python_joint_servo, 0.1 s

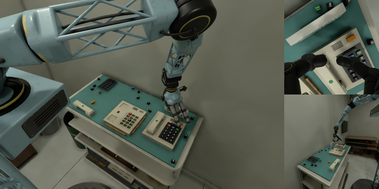R joints 54 77 31 92 96 -33 -15, 639 -384 113, 5 -14 -99, -69 -72 6, 19, tips 0 -22 158, 30 125 157, 0 20 160, -30 125 157. Torso joints 905. Base. Camera -98 -452 896, 69 25 -68, 37 -93 3
arm.servo_j([0.949, 1.348, 0.535, 1.604, 1.669, -0.572, -0.254])
arm.gripper.move(0.019)
arm.move_thumb(0.000, -0.022, 0.158)
arm.move_index(0.030, 0.125, 0.157)
arm.move_middle(0.000, 0.020, 0.160)
arm.move_ring(-0.030, 0.125, 0.157)
torso.move(0.905)
base.move(0.000, 0.000, 0.000)

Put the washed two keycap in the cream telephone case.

arm.servo_j([0.978, 1.402, 0.579, 1.431, 1.801, -0.646, -0.346])
arm.move_index(0.030, 0.124, 0.157)
arm.move_ring(-0.030, 0.124, 0.157)
base.move(0.000, 0.000, -0.001)
